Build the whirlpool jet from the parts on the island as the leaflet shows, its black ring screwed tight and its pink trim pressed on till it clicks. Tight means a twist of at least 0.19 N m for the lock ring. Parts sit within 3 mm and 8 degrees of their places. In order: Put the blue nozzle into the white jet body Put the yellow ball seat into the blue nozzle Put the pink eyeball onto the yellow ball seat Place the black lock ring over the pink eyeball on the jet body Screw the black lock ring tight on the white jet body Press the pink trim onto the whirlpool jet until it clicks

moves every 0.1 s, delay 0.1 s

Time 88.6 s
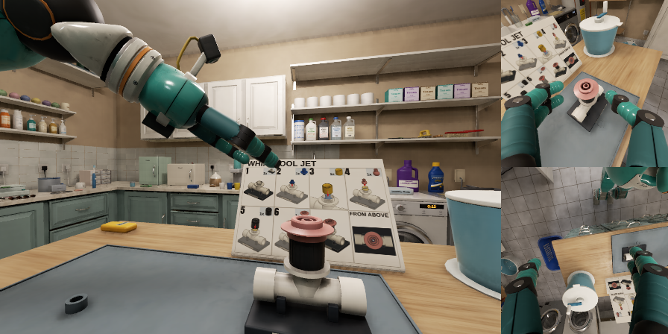C501 R587441253501600501406500533126t500425646i512574647m488574647e592417185 L499499321577551539536516408062t500540646i512462647m488461646e382480288 E520501

done
